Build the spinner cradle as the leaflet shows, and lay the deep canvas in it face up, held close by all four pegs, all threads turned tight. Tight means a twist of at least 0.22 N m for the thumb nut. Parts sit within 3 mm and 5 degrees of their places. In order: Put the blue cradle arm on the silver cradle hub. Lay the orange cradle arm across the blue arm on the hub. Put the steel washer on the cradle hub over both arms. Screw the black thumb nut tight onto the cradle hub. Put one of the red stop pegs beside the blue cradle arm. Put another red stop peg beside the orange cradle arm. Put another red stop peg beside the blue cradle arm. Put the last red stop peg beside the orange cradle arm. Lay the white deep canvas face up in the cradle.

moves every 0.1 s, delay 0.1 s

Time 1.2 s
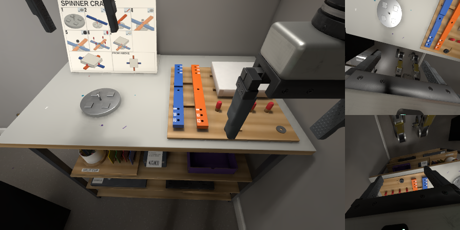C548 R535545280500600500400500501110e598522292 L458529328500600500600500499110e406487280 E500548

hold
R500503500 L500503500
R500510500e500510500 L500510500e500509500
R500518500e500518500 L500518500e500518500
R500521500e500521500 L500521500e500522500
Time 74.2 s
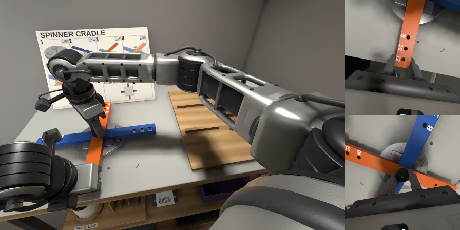C540 R441591335500600500433500574032e513540335 L449597294494594534598500518036e400510239 E460540

R500500500500545500500
R500500500500545500500
R500500500500545500500
R500500500500545500500
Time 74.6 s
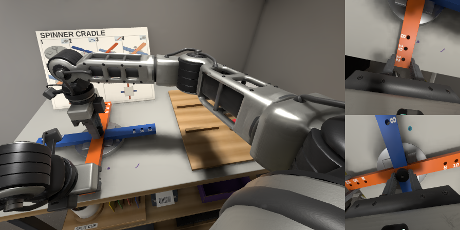C540 R441591335500600500485500599032e513541335 L449597294494594534598500518036e400510239 E460540

R500500500500545500500
R500500500499544500500
R500500500499543500500
R500500500499539500500
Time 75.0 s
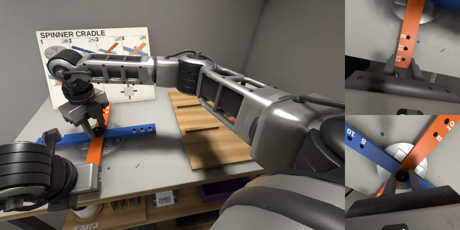C540 R441591335500600500556500583032e513542335 L449597294494594534598500518036e400510239 E460540

R500500500499536500500
R500500500499532500500
R500500500499528500500
R500500500499523500500
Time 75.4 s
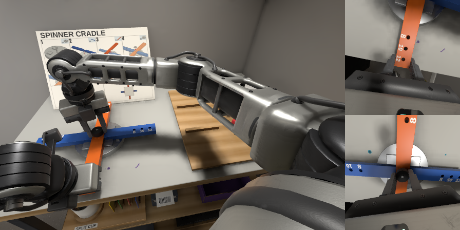C540 R441591335500600500591500541032e513542334 L449597294494594534598500518036e400510239 E460540

R500500500499519500500
R500500500499516500500
R500500500500512500500
R500500500500506500500
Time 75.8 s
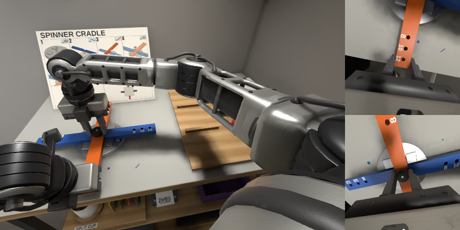C540 R441591334500600500599500515032e513543334 L449597294494594534598500518036e400510239 E460540

hold
hold
R500500500500513500500
R500500500500526500500
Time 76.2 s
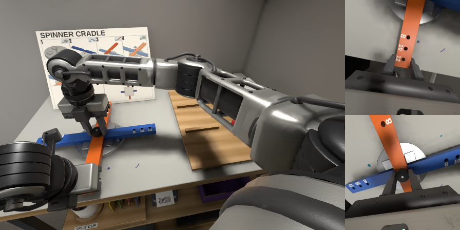C540 R441591334500600500600500507032e513543334 L449597294494594534598500518036e400510239 E460540

R500500500500530500500
R500500500500528500500
R500500500500518500500
hold
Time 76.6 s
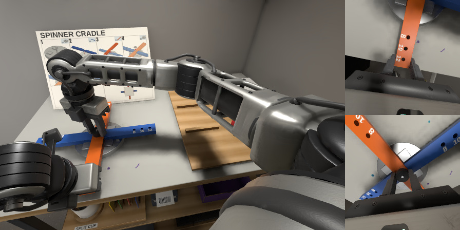C540 R441591334500600500595500469032e513544334 L449597294494594534598500518036e400510239 E460540

hold
R500500500500508500500
R500500500500514500500
R500500500500511500500
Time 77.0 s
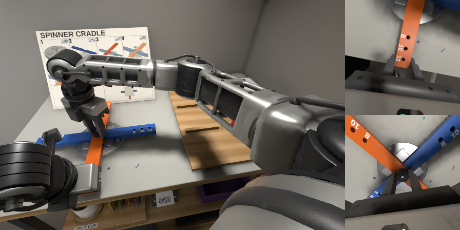C540 R441591334500600500592500460032e513544334 L449597294494594534598500518036e400510239 E460540

hold
hold
R500500500500502500520
hold
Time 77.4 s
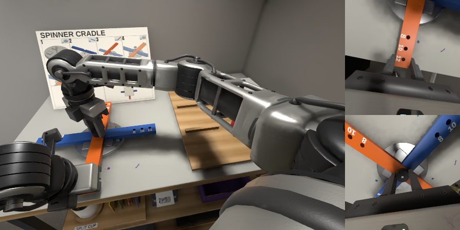C540 R441591334500600500588500452032e513544334 L449597294494594534598500518036e400510239 E460540

hold
hold
R500498500
R500487500
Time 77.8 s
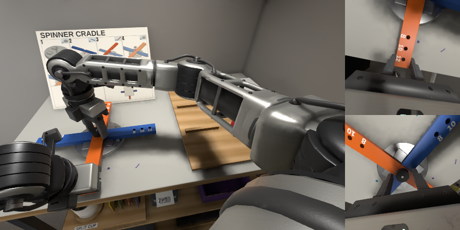C540 R441591334500600500587500451052e513544334 L449597294494594534598500518036e400510239 E460540

R503474501
R515464502
R531463503500501500500e529478512
R548476505e548477515 Le501500500
